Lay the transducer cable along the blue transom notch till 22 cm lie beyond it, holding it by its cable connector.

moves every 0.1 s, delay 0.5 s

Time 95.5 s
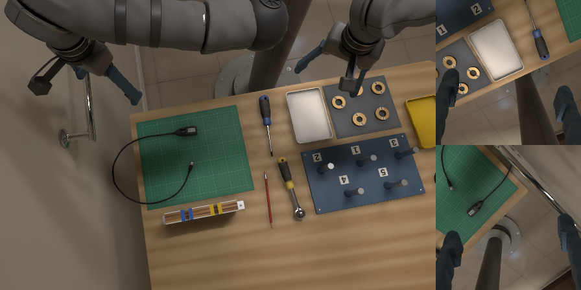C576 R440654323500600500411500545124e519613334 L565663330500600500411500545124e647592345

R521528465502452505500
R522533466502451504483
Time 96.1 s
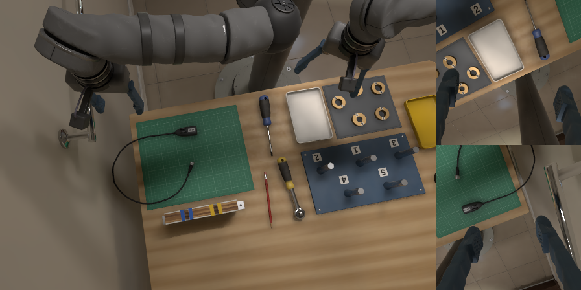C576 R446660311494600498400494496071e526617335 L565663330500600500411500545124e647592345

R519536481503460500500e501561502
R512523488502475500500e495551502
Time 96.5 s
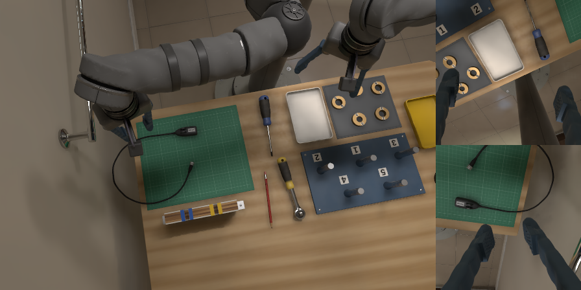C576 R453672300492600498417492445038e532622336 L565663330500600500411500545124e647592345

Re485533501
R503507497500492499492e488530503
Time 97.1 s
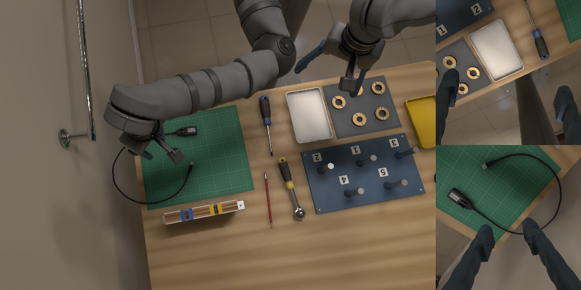C576 R459683295492600498448494415038e531647337 L565663330500600500411500545124e647592345

R520543488503451499500e502531512
R519543490503450499500e504525511
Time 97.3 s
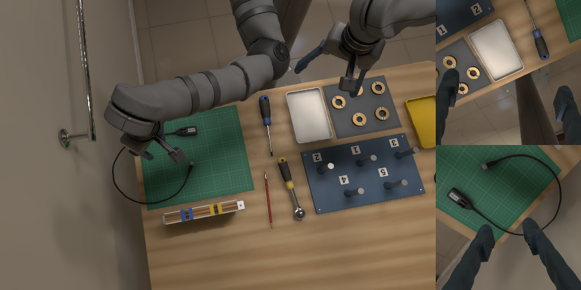C576 R459683294492600498451494413038e529652337 L565663330500600500411500545124e647592345

R518541491502450499500e506520510
R517540493502450498500e502523511
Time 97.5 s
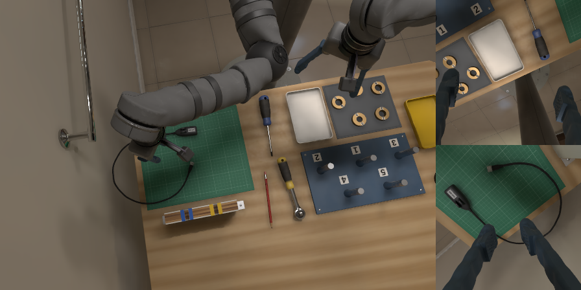C576 R462689292493600498470496405030e529656338 L565663330500600500411500545124e647592345

R516538494502450498500e498527513
R515538497502451498500e494531514
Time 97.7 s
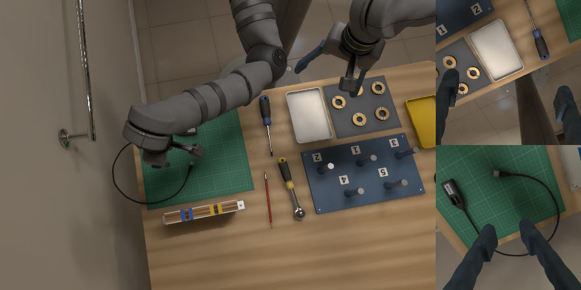C576 R465696290494600498496498400030e529661340 L565663330500600500411500545124e647592345

R514536498501452498500e491533515
R514534500501456498500e493528514
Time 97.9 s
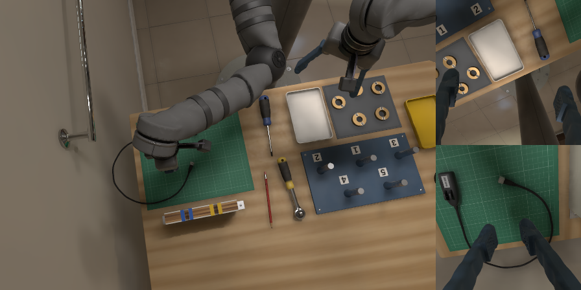C576 R468703288495600499524500403030e530665341 L565663330500600500411500545124e647592345

R512529500501462498500
R509521501501472498500
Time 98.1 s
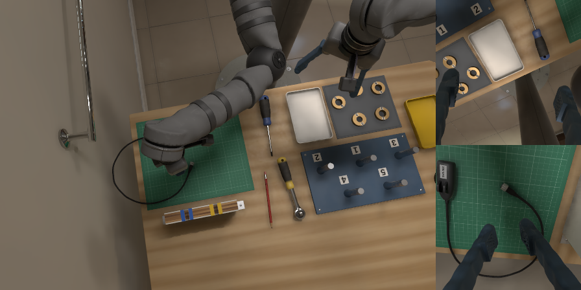C576 R471709287496600499550501413030e531668343 L565663330500600500411500545124e647592345

R505512501500483499500
R502505500500492499500
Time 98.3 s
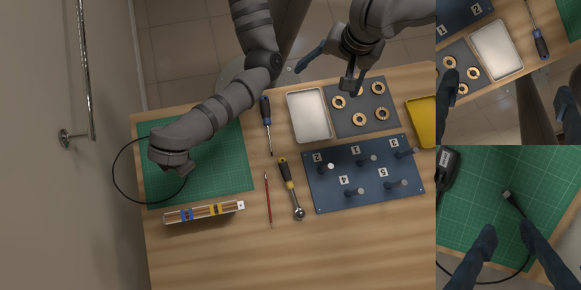C576 R474715287497600499571501430030e530673345 L565663330500600500411500545124e647592345

R501502500
hold
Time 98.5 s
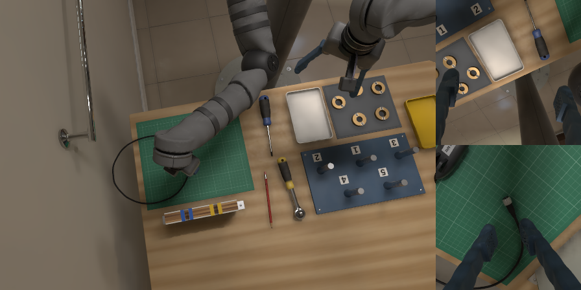C576 R476720286499600500586501450030e528678348 L565663330500600500411500545124e647592345

hold
R500507500500501500500
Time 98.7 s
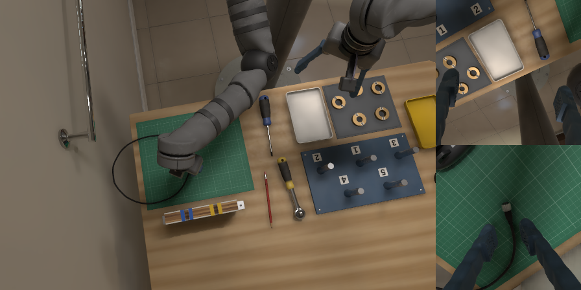C576 R477724287500600500593501464030e528680349 L565663330500600500411500545124e647592345

R500515500
R500521501
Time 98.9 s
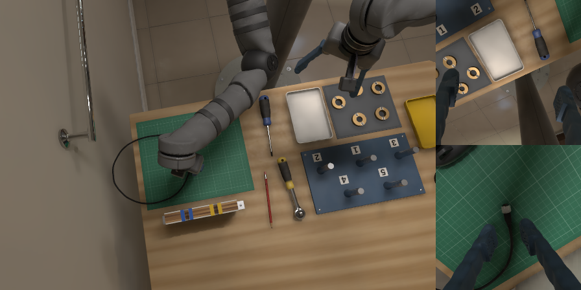C576 R477725287500600500595500468030e529681349 L565663330500600500411500545124e647592345

R500523501
R500522500
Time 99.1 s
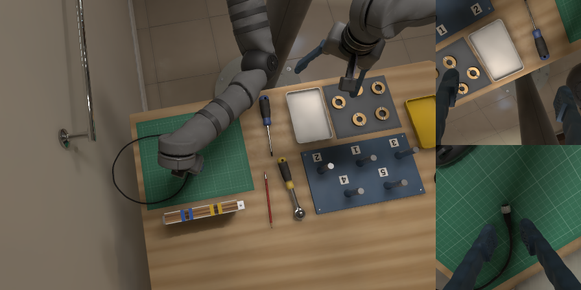C576 R478725287500600500595500468030e529681349 L565663330500600500411500545124e647592345

R500519500
R500513500
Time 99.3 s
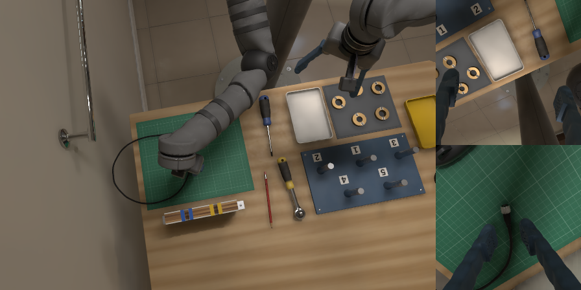C576 R478726287500600500595500468030e528681349 L565663330500600500411500545124e647592345

hold
hold
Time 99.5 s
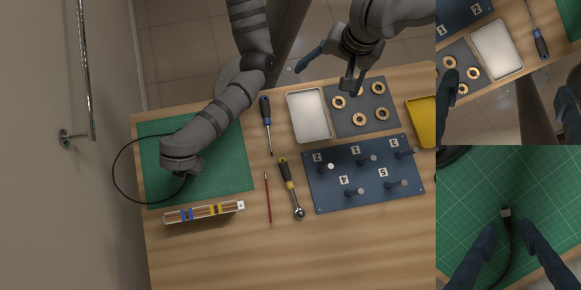C576 R478729287500600500594500467030e528683350 L565663330500600500411500545124e647592345

R500503500500501500490
R500503500500501500490
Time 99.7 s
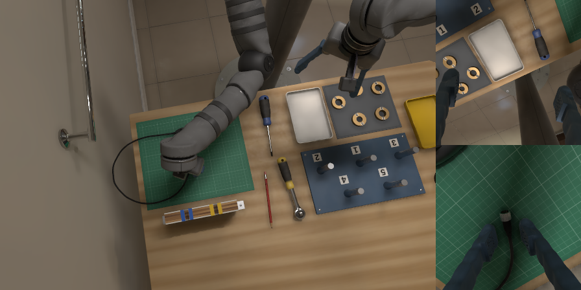C576 R478733287500600500594500467030e527685351 L565663330500600500411500545124e647592345

R500503500500500500490
R500503500500500500500
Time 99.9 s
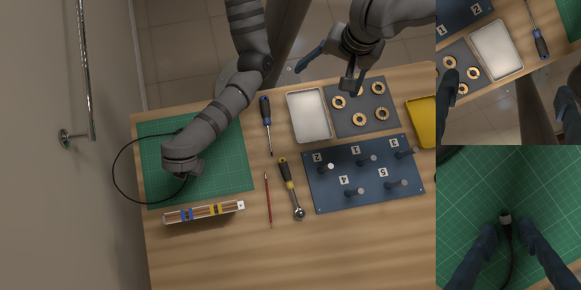C576 R477734287500600500594500467030e526686352 L565663330500600500411500545124e647592345

R499502501500500500490
R499502501500500500490
R500501500500500500489
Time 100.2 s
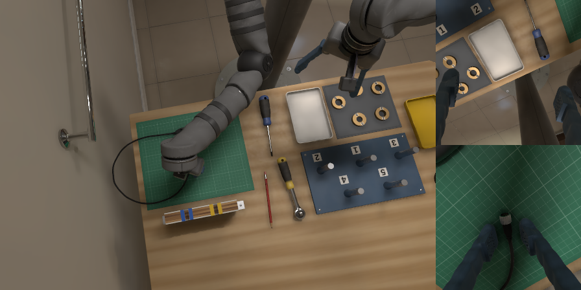C576 R477734287500600500594500467030e526686352 L565663330500600500411500545124e647592345

hold
hold
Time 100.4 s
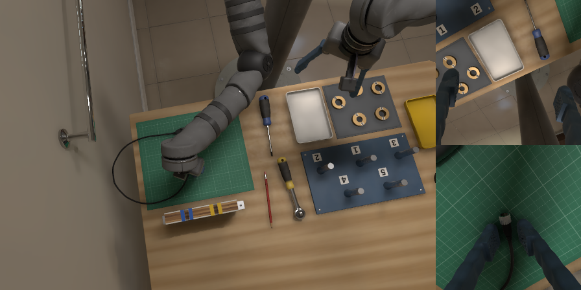C576 R478734287500600500594500467020e526686352 L565663330500600500411500545124e647592345

hold
hold
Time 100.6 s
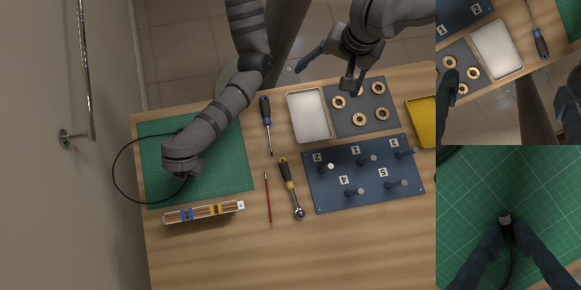C576 R477735287500600500594500467010e526686352 L565663330500600500411500545124e647592345

hold
R499495502499506500500
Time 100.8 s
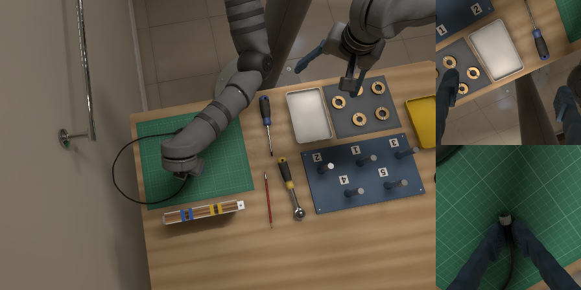C576 R477735287500600500594500467009e526686352 L565663330500600500411500545124e647592345

R496488503498513499500
R493477506497524499500
R490469508497532498500
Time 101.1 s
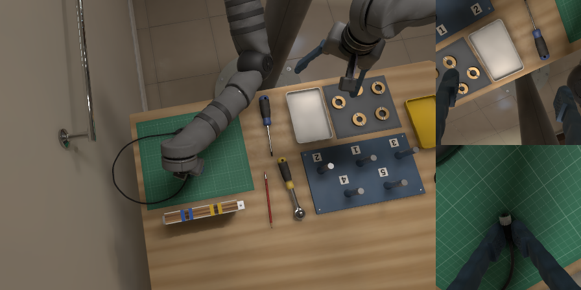C576 R477735287500600500594500467009e526686352 L565663330500600500411500545124e647592345

R488464511497540497500e500493495
R486462512497544496500e498493494
R485462513496546496500
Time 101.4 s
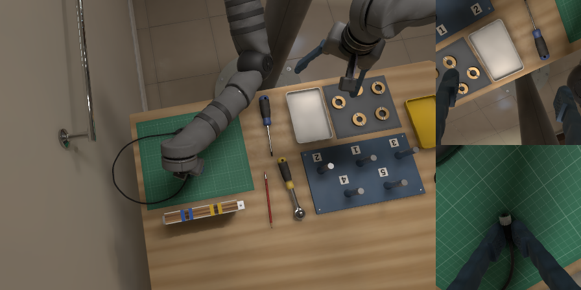C576 R477735287500600500594500466009e526686353 L565663330500600500411500545124e647592345

R485464513496547495500
R486467512497547494500
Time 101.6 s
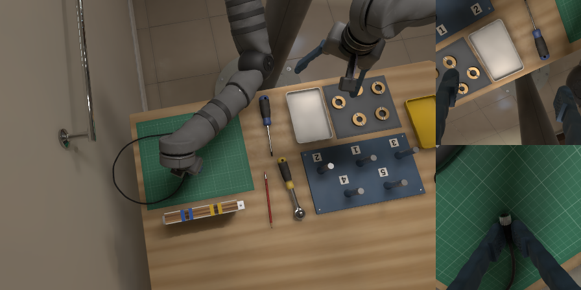C576 R476732288500600498590499456009e527686352 L565663330500600500411500545124e647592345

R487470512497548494500
R488473511497548493500
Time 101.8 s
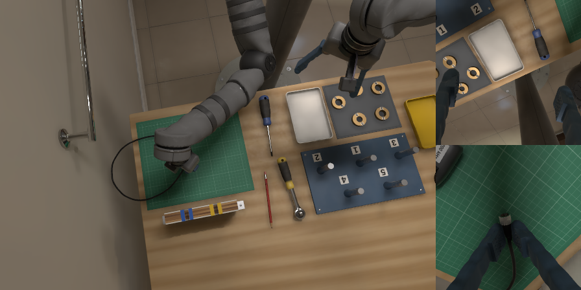C576 R475726289501600496579496439009e528684352 L565663330500600500411500545124e647592345

R489476509497547493500e503484491
R490479507497547492500e504482490
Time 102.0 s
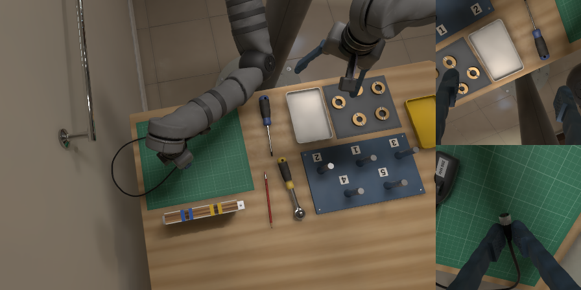C576 R472720291502600493561493421009e527684351 L565663330500600500411500545124e647592345

R492481504498547491500e505480490
R495483500498547490500e502485492
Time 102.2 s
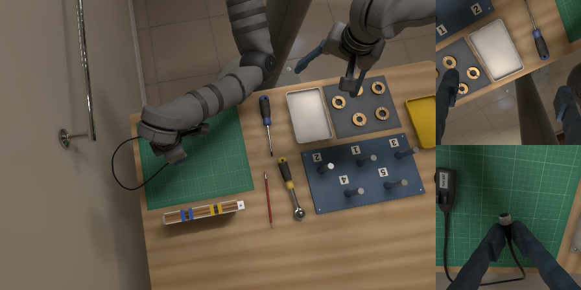C576 R470714293503599490538489408009e528682349 L565663330500600500411500545124e647592345

R498484496498547489500e501488494
R501487488497546489500e500492495
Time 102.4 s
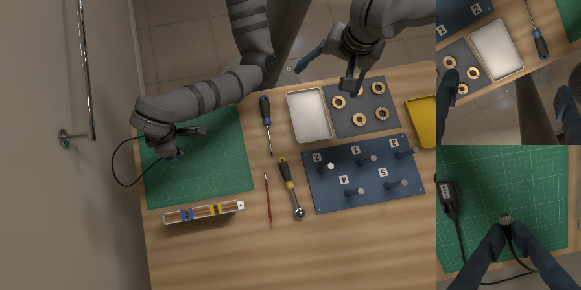C576 R468710295503599487512487402009e528680348 L565663330500600500411500545124e647592345

R505488480497546488500e496497497
R510491469497544488500e492503499
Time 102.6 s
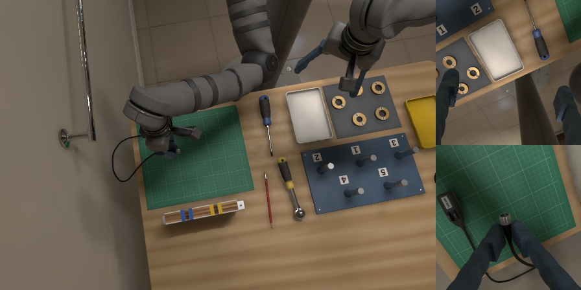C576 R466706296504599484485485402009e528677347 L565663330500600500411500545124e647592345

R513492459496540488500e485510501
R516495452495533490500e477517503
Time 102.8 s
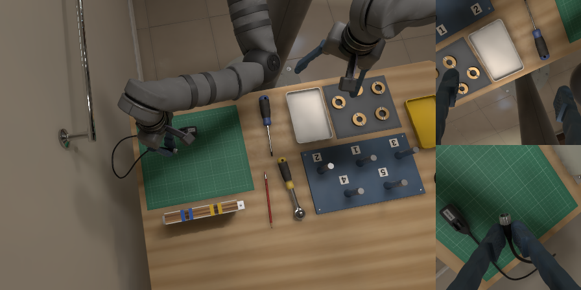C576 R465703297505598482459485410009e529674345 L565663330500600500411500545124e647592345

R518498449495525491500
R518501452495517493500
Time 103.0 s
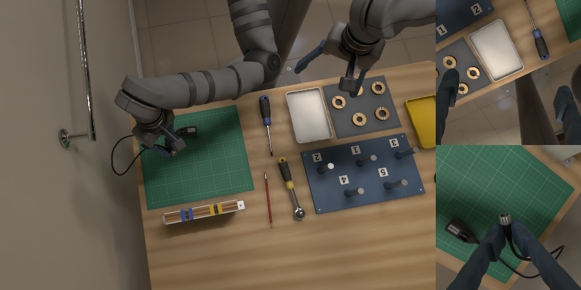C576 R465701296506598479437487424009e529673344 L565663330500600500411500545124e647592345

R517504455495511494500
R516505459495506496500
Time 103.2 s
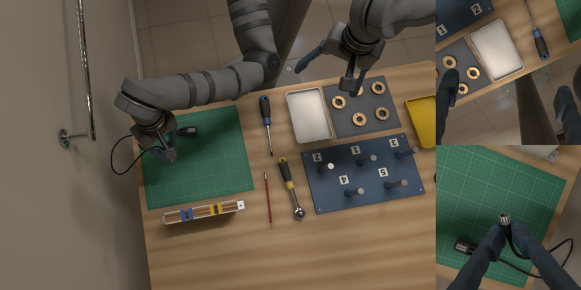C576 R466699291506597476419491442009e528673344 L565663330500600500411500545124e647592345

R514505462495504497500e485502499
R512504466e491498497
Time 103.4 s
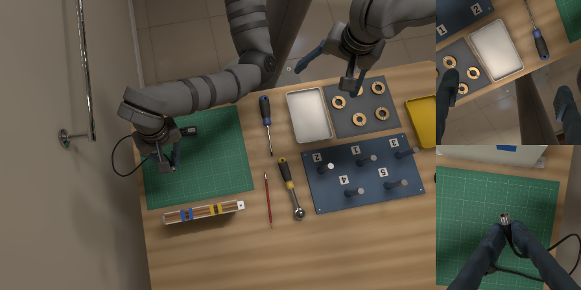C576 R469698284507596473409495459009e525674344 L565663330500600500411500545124e647592345

R510503471496501499500e495496497
R507502480
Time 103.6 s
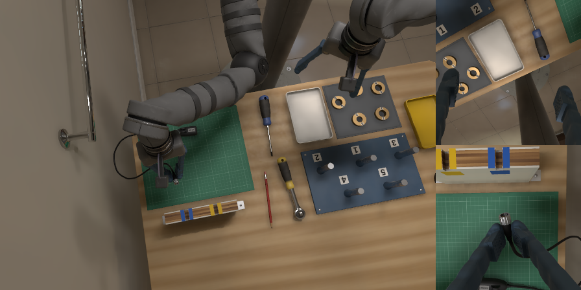C576 R471698276507595470405498470009e520677345 L565663330500600500411500545124e647592345

hold
hold
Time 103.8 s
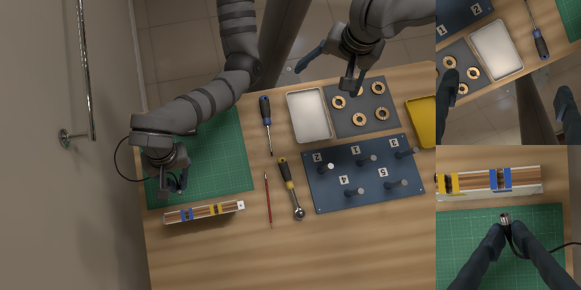C576 R474699269508594468403500475009e516679345 L565663330500600500411500545124e647592345

hold
hold
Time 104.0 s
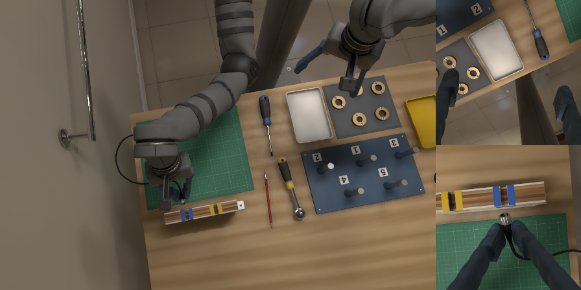C576 R476700263508594466403500476009e514678344 L565663330500600500411500545124e647592345

hold
R500500500500501500500
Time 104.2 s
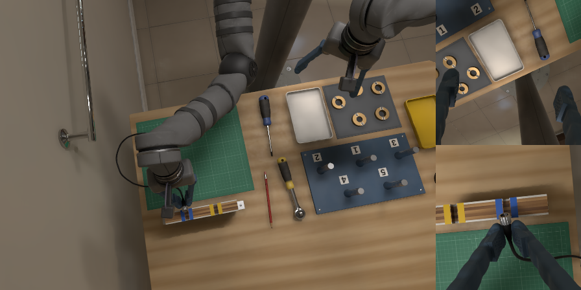C576 R477700260509593465403500477009e514677344 L565663330500600500411500545124e647592345

hold
hold
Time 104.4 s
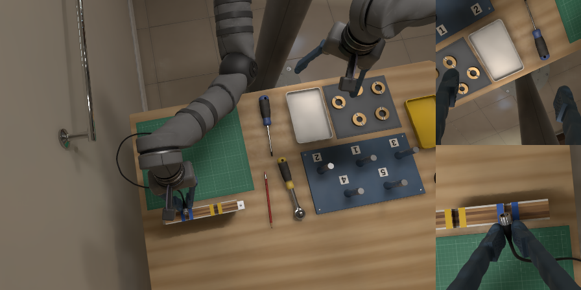C576 R478700259509593464403500477009e514677344 L565663330500600500411500545124e647592345

R501503497
R502507493
R503509487499500499500
R503508483
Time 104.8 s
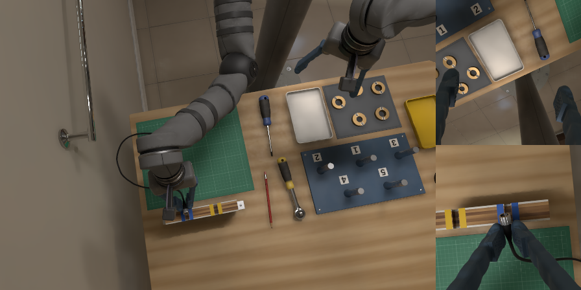C576 R478700258509593464403500477009e514677344 L565663330500600500411500545124e647592345

R504506479498501499500
R505503478498501499500
R505502477498501499500
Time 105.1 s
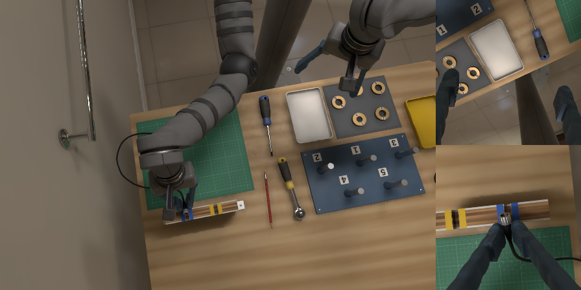C576 R478700258509593464403500477009e514677344 L565663330500600500411500545124e647592345

R505502477
R505503477500500500500
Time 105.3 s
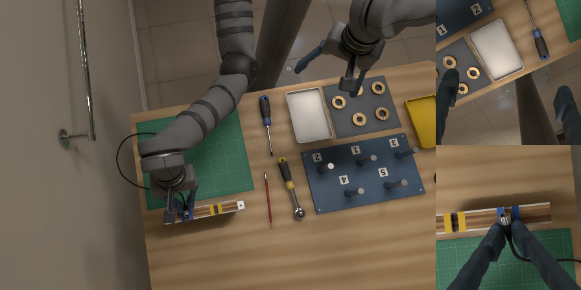C576 R478702257509593464403500477009e514677343 L565663330500600500411500545124e647592345

R505505478501499502500
R505506478502498504500
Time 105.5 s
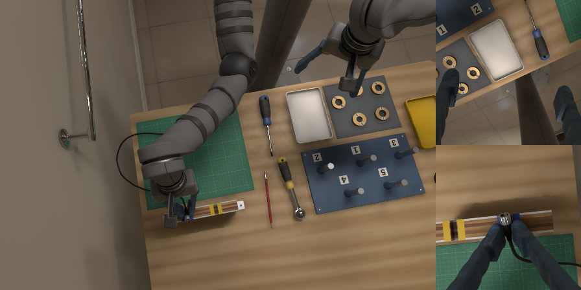C576 R479703254510593463403501477009e514675342 L565663330500600500411500545124e647592345

R506507479502497506500
R507506479501495508500
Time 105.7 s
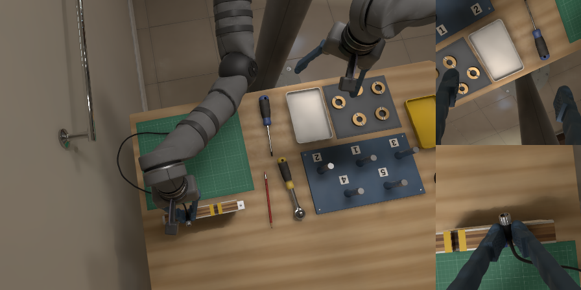C576 R479703250510592463403501478009e513673341 L565663330500600500411500545124e647592345

R509504479500493510500
R512502479499490512500
